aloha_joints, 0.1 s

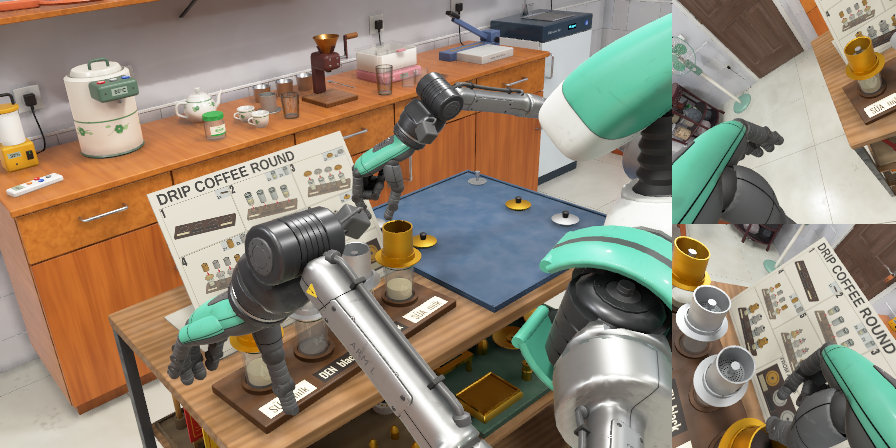R joints 104 41 -74 110 75 -78 41, 514 -41 198, 0 1 -100, 88 48 1, 9, tips 15 29 124, 15 64 125, 6 43 74, -10 40 66, -21 40 59. L joints 114 114 -69 124 98 -85 11, 349 447 243, 0 0 -100, -100 1 0, 96, tips 15 12 123, 21 -106 124, 4 -106 125, -13 -107 122, -28 -104 102. Torso joints 200. Base. Camera -84 818 685, 56 -70 -43, -80 -60 -7
[1.992, 1.988, -1.199, 2.163, 1.709, -1.476, 0.193, 1.00, 0.015, 0.012, 0.123, 0.021, -0.106, 0.124, 0.004, -0.106, 0.125, -0.013, -0.107, 0.122, -0.028, -0.104, 0.102, 1.810, 0.721, -1.290, 1.927, 1.305, -1.355, 0.717, 0.10, 0.015, 0.029, 0.124, 0.015, 0.064, 0.125, 0.006, 0.043, 0.074, -0.010, 0.040, 0.066, -0.021, 0.040, 0.059, 0.200, 0.000, 0.000, 0.000]

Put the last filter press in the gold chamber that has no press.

[1.992, 1.988, -1.199, 2.163, 1.709, -1.476, 0.192, 1.00, 0.015, 0.012, 0.123, 0.021, -0.106, 0.124, 0.004, -0.106, 0.125, -0.013, -0.107, 0.122, -0.028, -0.104, 0.102, 1.787, 0.872, -1.256, 1.993, 1.316, -1.370, 0.706, 0.13, 0.015, 0.027, 0.124, 0.015, 0.067, 0.125, 0.006, 0.043, 0.074, -0.010, 0.040, 0.065, -0.021, 0.040, 0.060, 0.200, 0.000, 0.000, 0.000]
